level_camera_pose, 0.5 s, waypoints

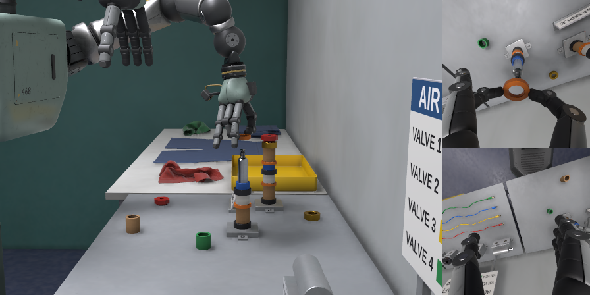R -175 8 952, 0 100 0, 21 0 98, 126, tips 0 -75 145, 23 74 147, 0 74 147, -23 74 147. L 51 204 1270, 13 99 -8, 53 0 85, 38, tips 0 28 129, 23 -85 142, 0 -27 131, -23 -78 145. Base. Camera 445, 0 18 98, 100 0 0
R456502488500600500521500598126t500500500i500500500m500500500r500500500 L513551567513599492553500585038t500500500i500500500m500500500r500500500 B500500500

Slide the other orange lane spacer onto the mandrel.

L514564568513599492553500585023t500496499i500497498m500506498
